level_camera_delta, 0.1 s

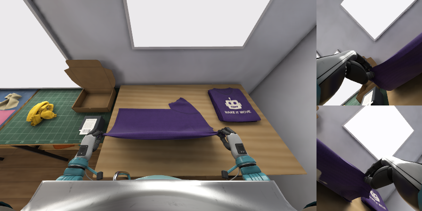R 325 523 217, -1 73 69, -1 -69 73, 0, tips 18 45 122, 22 60 126, 4 59 126. L -297 525 211, -1 73 68, 1 68 -73, 0, tips 17 -44 121, 21 -59 125, 4 -56 125. Base. Head 0 52. Camera 689, 0 79 62, 100 0 0

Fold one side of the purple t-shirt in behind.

R500521481498500500500t503529483i497472487m501486492 L500520481498500500500t503471483i499527487m500512494 B500500500
